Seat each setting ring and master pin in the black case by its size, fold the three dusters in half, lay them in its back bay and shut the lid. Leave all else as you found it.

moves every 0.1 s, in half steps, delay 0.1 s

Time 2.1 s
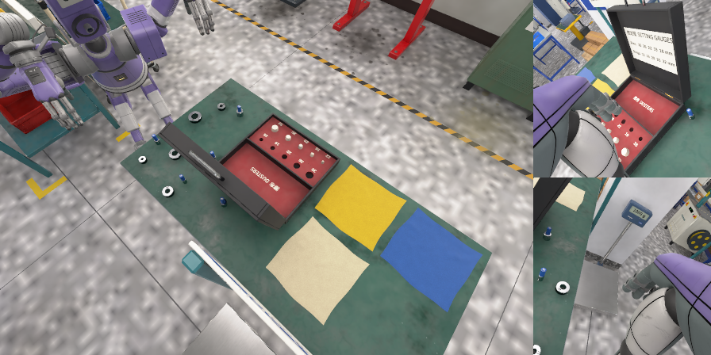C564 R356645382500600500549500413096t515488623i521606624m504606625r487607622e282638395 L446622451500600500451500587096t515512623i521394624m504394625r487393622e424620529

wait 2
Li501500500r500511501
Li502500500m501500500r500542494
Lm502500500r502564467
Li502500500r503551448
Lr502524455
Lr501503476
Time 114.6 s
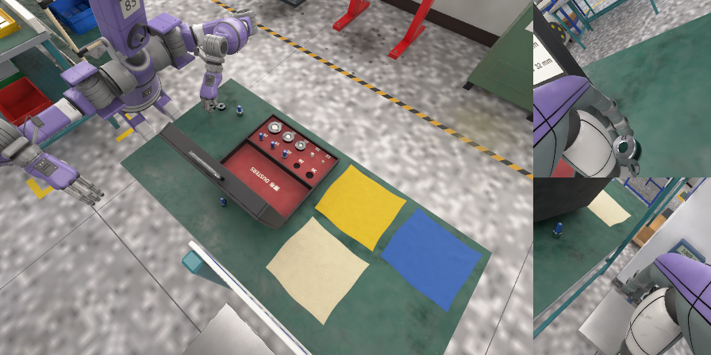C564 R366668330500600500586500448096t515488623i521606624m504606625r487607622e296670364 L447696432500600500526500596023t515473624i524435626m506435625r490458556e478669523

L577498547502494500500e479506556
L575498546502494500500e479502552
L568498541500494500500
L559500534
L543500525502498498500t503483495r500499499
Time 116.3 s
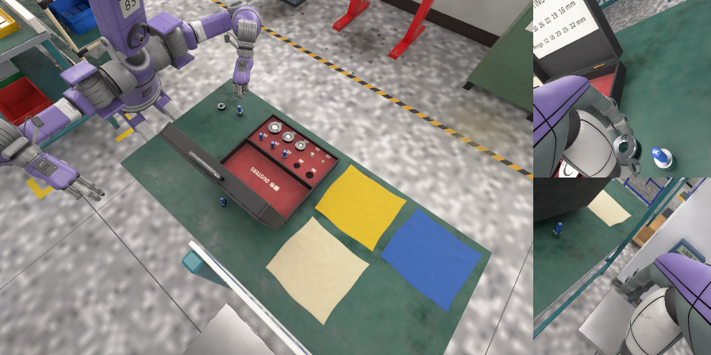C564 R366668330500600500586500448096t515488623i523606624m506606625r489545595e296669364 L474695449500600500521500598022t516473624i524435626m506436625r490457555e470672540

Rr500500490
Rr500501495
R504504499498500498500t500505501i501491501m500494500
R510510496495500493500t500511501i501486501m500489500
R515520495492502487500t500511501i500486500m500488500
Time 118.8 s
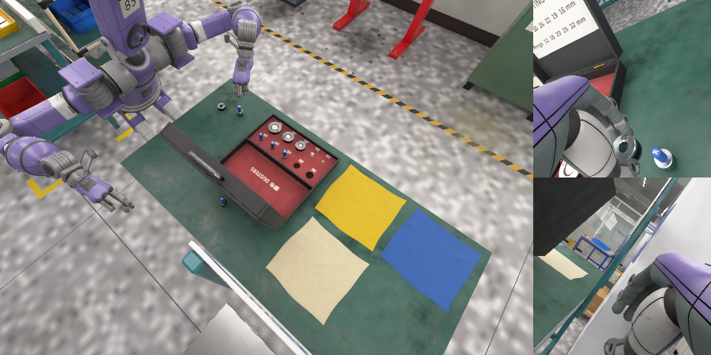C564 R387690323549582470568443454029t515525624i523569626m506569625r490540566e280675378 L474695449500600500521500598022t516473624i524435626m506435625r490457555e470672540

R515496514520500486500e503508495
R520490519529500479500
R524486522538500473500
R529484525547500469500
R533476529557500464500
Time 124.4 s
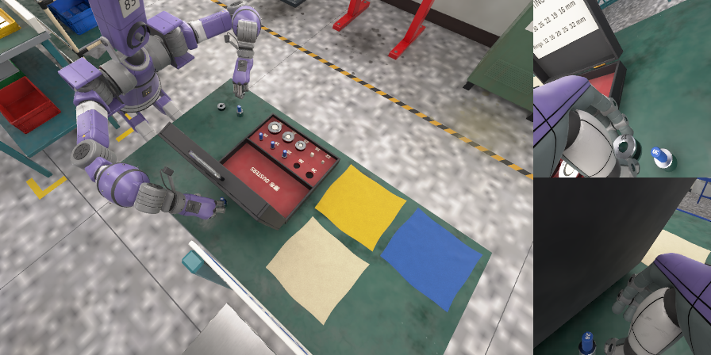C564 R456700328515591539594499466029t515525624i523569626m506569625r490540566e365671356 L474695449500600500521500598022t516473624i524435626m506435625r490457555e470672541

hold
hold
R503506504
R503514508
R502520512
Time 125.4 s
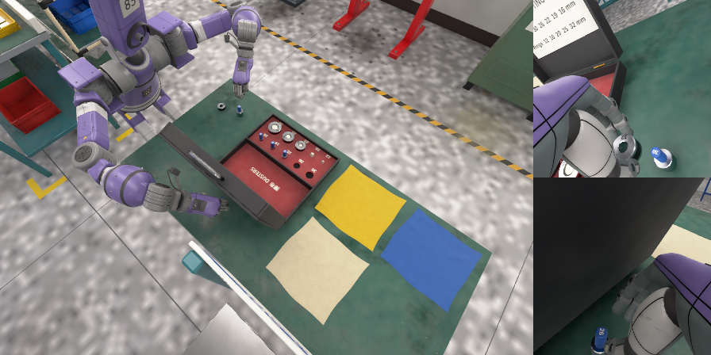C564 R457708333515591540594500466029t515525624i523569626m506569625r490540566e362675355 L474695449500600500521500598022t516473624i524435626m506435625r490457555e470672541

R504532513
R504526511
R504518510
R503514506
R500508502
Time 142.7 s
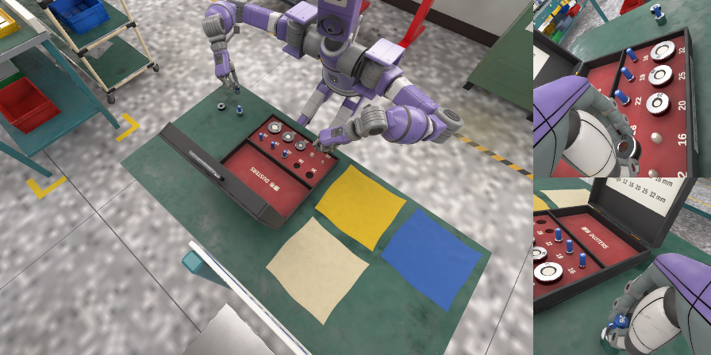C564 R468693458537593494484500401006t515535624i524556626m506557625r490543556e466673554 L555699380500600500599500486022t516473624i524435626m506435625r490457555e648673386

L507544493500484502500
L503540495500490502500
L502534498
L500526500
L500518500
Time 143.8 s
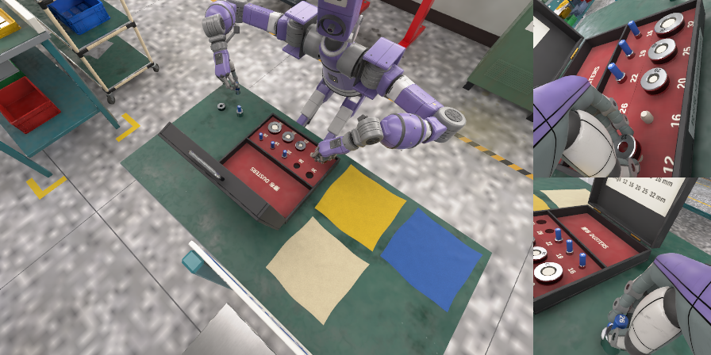C564 R468693458537593494484500401006t515535624i524556626m506557625r490543556e466673554 L556713379500600500600500497022t516473624i524435626m506435625r490457555e652675389

L500508500
L500508502
L500506502
L500506500
L500506500
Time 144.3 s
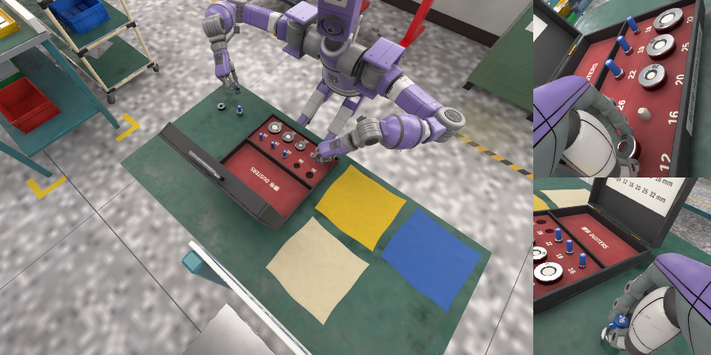C564 R468693458537593494484500401006t515535624i524556626m506557625r490543556e466673554 L556715379501600500600499497022t516473624i524435626m506435625r490457555e652676389

L500508500
L500508500
L500508500
L502508500
L502508500
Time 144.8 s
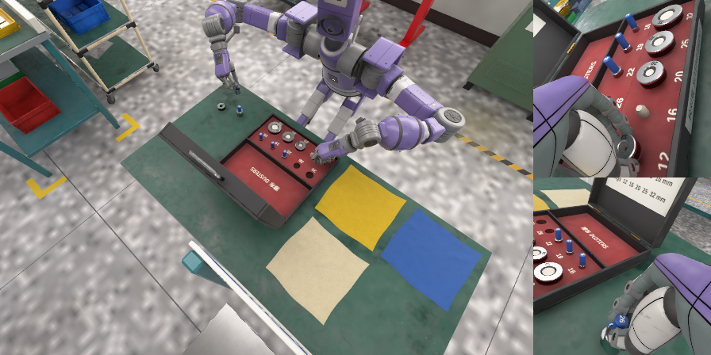C564 R468693458537593494484500401006t515535624i524556626m506557625r490543556e466673554 L556716379500600500600500497022t516472624i524435626m506435625r490457555e652676389

L500508500t502484495m499507497
L500508500
L500506502
L502506502
Rt502516494i497489495
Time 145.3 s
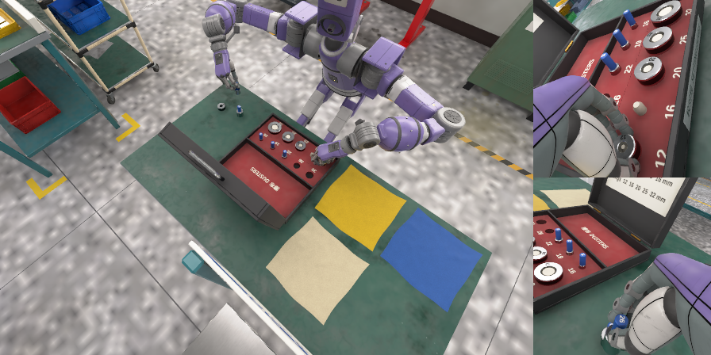C564 R468693458537593494484500401006t515535624i524556626m506557625r490543556e466673554 L556718379500600500600500497022t516473624i524435625m506436624r490457555e653676389

L500500500
hold
L500500500
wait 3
Lt501489497i499507498m500504499
Lt500497500i500502500m500501500
Lt500501500i500499500m500499500
Lt500501500i500499500m500499500
Lt500502500i500498500m500498500
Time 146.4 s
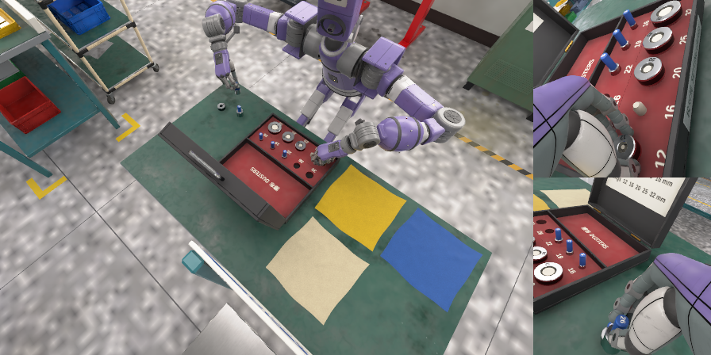C564 R468693458537593494484500401006t515535624i523556625m506557625r490543556e466673554 L556718379500600500600500497026t516474624i524433626m505434625r490457555e653676389

Lt500502500i500498500m500498500
Lt500506500i500492500m500493500r500501502
Lr500502506
Lt499504500m501495500r500503507
Li500499499r500502506
Lm501499500r500501505
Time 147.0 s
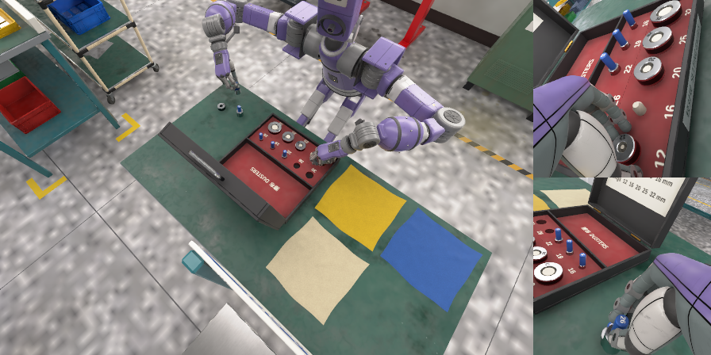C564 R468693458537593494484500401006t515535624i523556625m506557625r490543556e466673554 L556718379501600500600499497039t516480624i524425626m506427625r490460561e653676389

hold
R502500498 L500496500
R509498484 L500482500r500500501
R521498468 L500464500
R531500454500498502500 L500448500
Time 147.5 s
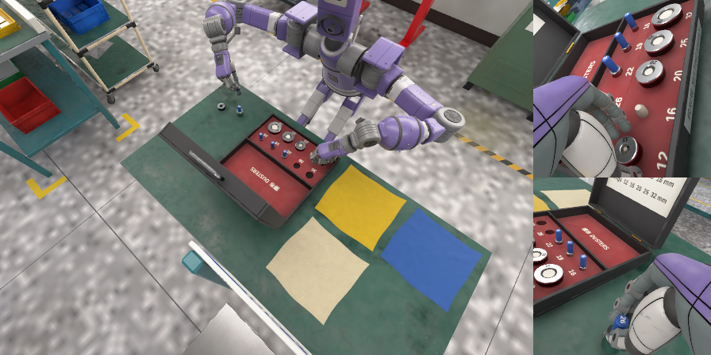C564 R470693455537593494484500401006t515535624i523556625m506557625r490543556e465673553 L556716379501600500600499497040t515481624i524426625m507426625r490460565e652676389

R537500445 L502436500
R545498433500498502500 L509424494500494500500
R548498427i498490496 L520424486500488500500
R550498424498498502500e479490428 L537438477500480500500
R550500424e484484422 L549454469500474500500
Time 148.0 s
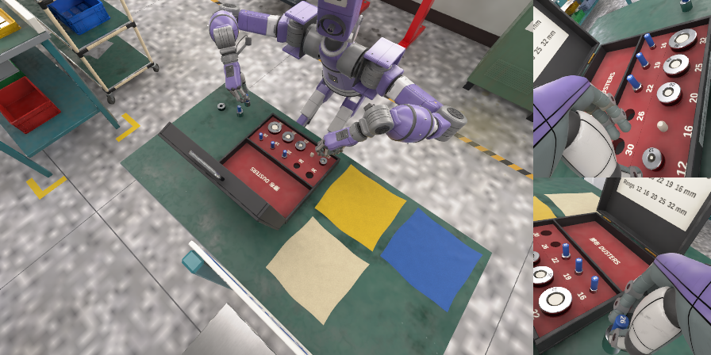C564 R481693438536593495485501401006t515535624i523556625m506557625r490543556e459672537 L559697377500600500600500504040t515481624i524426625m507426625r490460566e652673388

R550498426500498502500 L555468466500470500500
R550500426500496502500 L555478466500468500500
R550498424 L555480466500468500500
R550500426498498500500 L555482466500470500500
R552500428498498502500e508488417 L557482466500470500500
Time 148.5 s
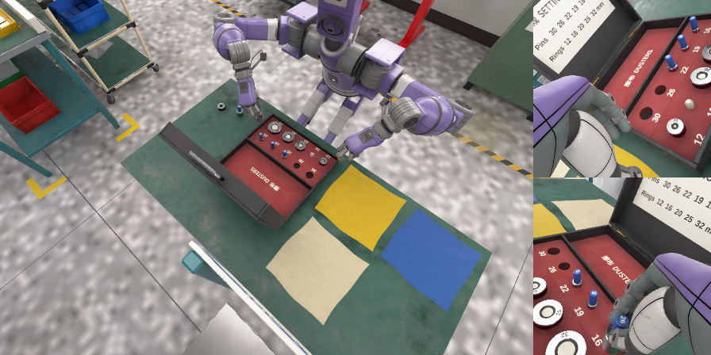C564 R494693418535594496488501401006t515535624i523556625m506557625r490543556e456669515 L574690368500600500595500532040t515481624i524426625m507426625r490460566e660672395

R553502430e513486421 L555482466500468500500
R555500432498498502500e519484420 L555482466500468500500
R555502434e523490421 L553482466500470500500
R557502433498496500500e527492422 L555480466500470500500
R557504433500496500500e531494424 L553482466500470500500
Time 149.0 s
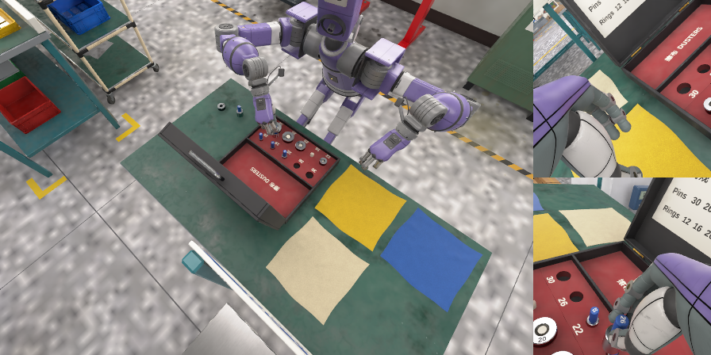C564 R510694399533594497490500400006t515535624i523556625m506557625r490543556e461666492 L589685359499600500581500558040t515481624i524426625m507426625r490460566e667672402

R557502433e537494422 L545484470500474498500
R559502433498498502500e542492426 L538486475500478498500
R559506433e547490429 L529490483498484500500
R554512438498498500500 L520494488498488500500e502504502
R539530457500498500500 L511498494
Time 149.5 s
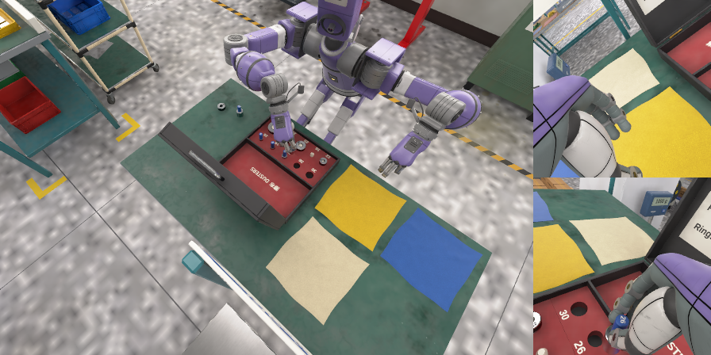C564 R526695381532595498493500400006t515535624i523556625m506557625r490543556e471664471 L600681352499600500568501574040t515481624i524426625m507426625r490460566e669672405

R518544477 L502498498500498500500
R505540493
R500532500
R500516500
R500504500
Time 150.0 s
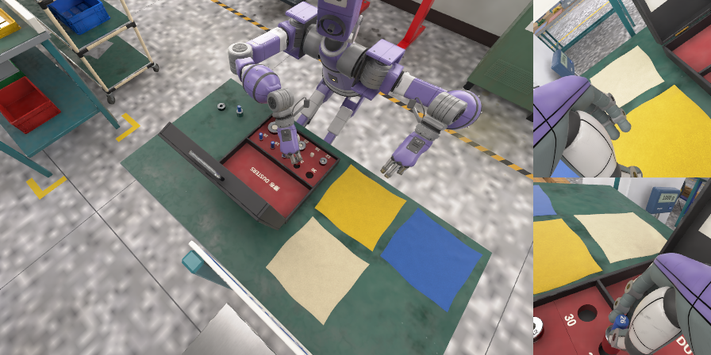C564 R529705376532595498494500400006t515535624i523556625m506557625r490543556e476669465 L601681351500600500566501575040t515481624i524426625m507426625r490460566e669673405

hold
hold
R500506500498500500500
R502512502496500501500
R502516502494500499500
R500516502
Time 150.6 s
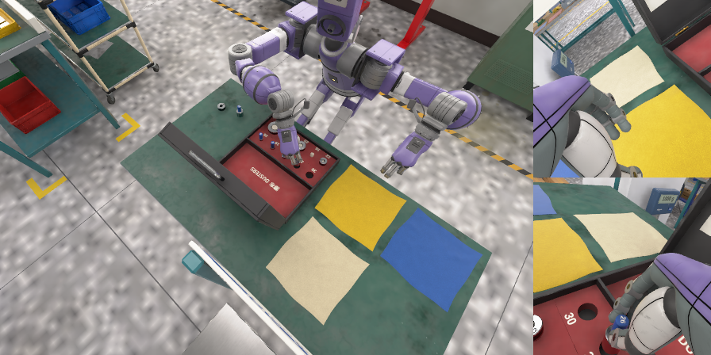C564 R530706376532595496494498400006t515535624i523556625m506557625r490543556e475671466 L601681351500600500566500575040t515481624i524426625m507426625r490460566e669673405

R500510502498500500500
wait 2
R500498500
hold
R500502498
R500504498
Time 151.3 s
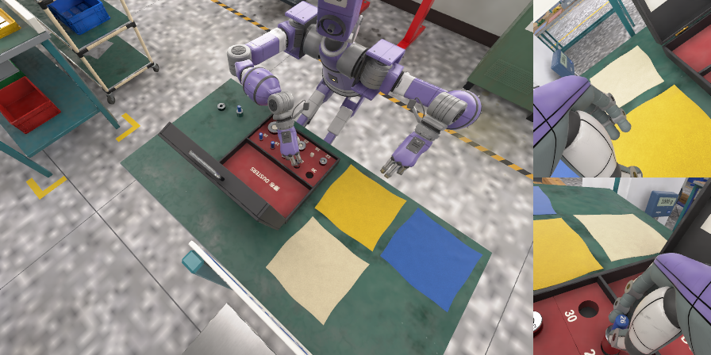C564 R530708376532594495494496400006t515535624i523556625m506557625r490543556e474672466 L601681351500600500566500575040t515481624i524426625m507426625r490460566e669673405

R500506500
R500506500e498498502
R500506500e500498500
R500504500e500502500
R500506500e500502500
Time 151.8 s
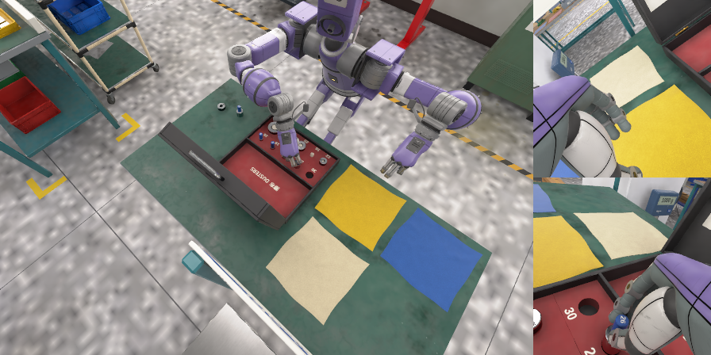C564 R530710376532595495494496400006t515535624i523556625m506557625r490543556e474672466 L601681351500600500566501575040t515481624i524426625m507426625r490460566e669673405

R500506500
R500506500
R500506500
R500506500
R500506500
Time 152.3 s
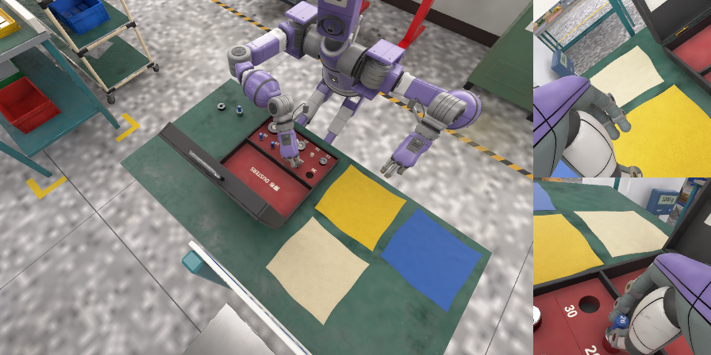C564 R530712376532594494494496400006t515535624i523556625m506557625r490543556e474673466 L601681351500600500566500575040t515481624i524426625m507426625r490460566e669673405

R500506500
R500506500
R500506500
R500504500
R500504500
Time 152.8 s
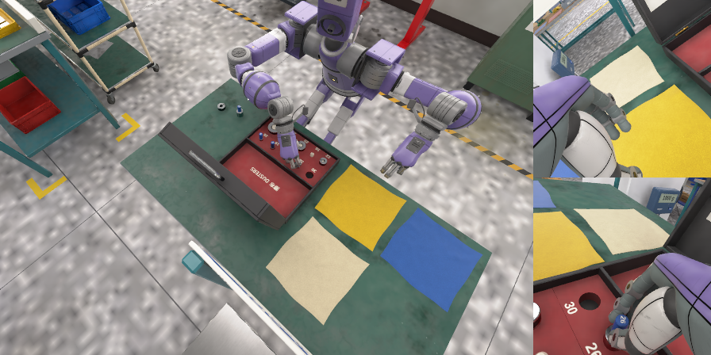C564 R530714376532594495494496400006t515535624i523556625m506557625r490543556e474674466 L601681351500600500566500575040t515481624i524426625m507426625r490460566e669673405

R500506500
R500506500
R498506500
hold
R500500500
hold
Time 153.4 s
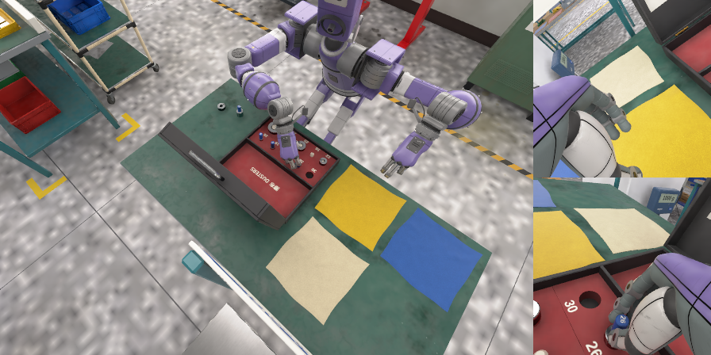C564 R530714376532594494494496400006t515535624i523556625m506557625r490543556e474675466 L601681351500600500566501575040t515481624i524426625m507426625r490460566e669673405

R500500500
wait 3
Rt501509497i499495498m500496498
Rt500501500i500499500m500499500
Rt500499500i500501500m500501500
Rt500499500i500502500m500502500
Rt500498500i500502500m500503500
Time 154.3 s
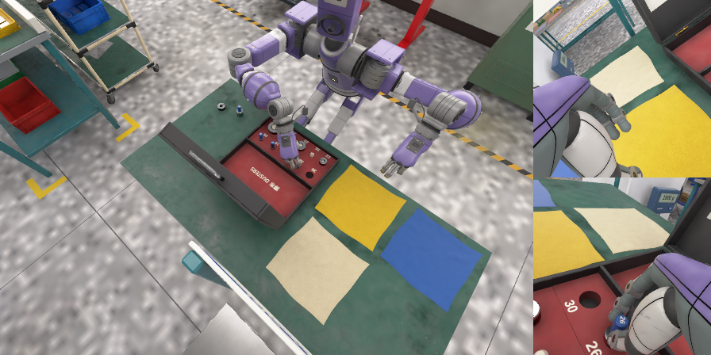C564 R530714376532594495494496400009t515533624i523557626m506558625r490543556e474674466 L601681351500600500566501575040t515481624i524426625m507426625r490460566e669673405

Rt500498500i500502500m500503500
Rt500492500i500510500m500508500r500499503
Rt500487500i500515500m500513500r500499505
Rt500483500i500518500m500516500r500499505
Ri500514500m501513500r500499506
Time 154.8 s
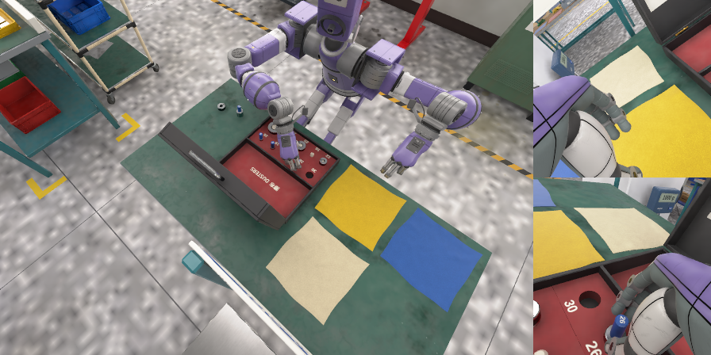C564 R530714376532595495494496400031t515523624i523570626m506570625r490542560e474674466 L601681351500600500566501575040t515481624i524426625m507426625r490460566e669673405

Rr500499505
Rr500499504
hold
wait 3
R500492500
R500476500
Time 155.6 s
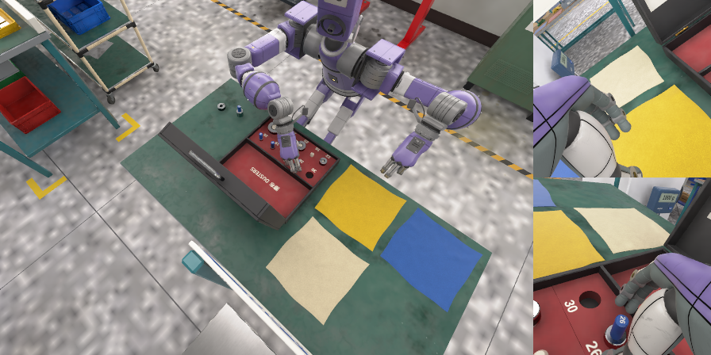C564 R530714376532594495494496400052t514513624i523580626m507580625r490540566e474674466 L601681351500600500566501575040t515481624i524426625m507426625r490460566e669673405

R500458500
R500442502
R492432510500498502500
R476432524501500504500
R460448539501500504500e475464541
